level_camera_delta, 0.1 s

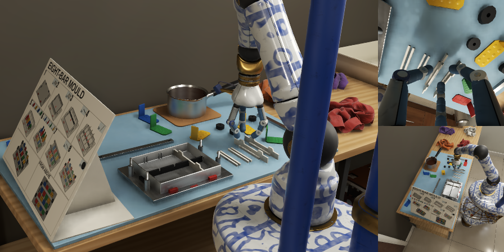R 185 639 1382, 1 100 0, 82 -1 57, 38, tips 0 -27 146, 23 13 147, -24 14 146. Base. Camera 701, 2 41 91, 100 -4 0

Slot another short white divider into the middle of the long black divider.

R498516501500500500493t500504500i496498500m504497500 B500500500
